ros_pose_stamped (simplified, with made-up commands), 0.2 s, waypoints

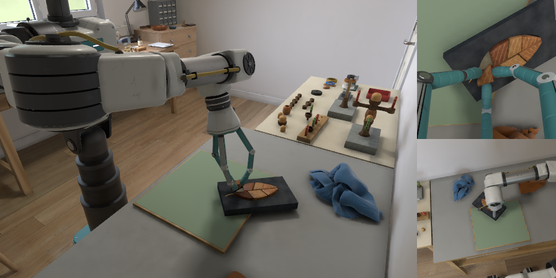R 519 55 63, 31 -6 -95, 91 -27 31, 17, tips 0 -14 199, 13 8 199, -13 8 200. Camera 754 -455 515, -46 73 -50, 85 53 0
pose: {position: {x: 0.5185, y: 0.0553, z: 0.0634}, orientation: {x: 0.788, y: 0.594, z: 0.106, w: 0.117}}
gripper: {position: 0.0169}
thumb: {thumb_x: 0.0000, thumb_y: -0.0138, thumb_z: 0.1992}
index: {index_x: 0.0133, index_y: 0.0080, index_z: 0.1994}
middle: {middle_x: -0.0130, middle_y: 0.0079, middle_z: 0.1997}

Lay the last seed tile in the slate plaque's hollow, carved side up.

pose: {position: {x: 0.5234, y: 0.0672, z: 0.0615}, orientation: {x: 0.753, y: 0.636, z: 0.105, w: 0.129}}
gripper: {position: 0.0022}
thumb: {thumb_x: 0.0000, thumb_y: -0.0110, thumb_z: 0.1983}
index: {index_x: 0.0105, index_y: 0.0060, index_z: 0.1982}
middle: {middle_x: -0.0098, middle_y: 0.0059, middle_z: 0.1984}
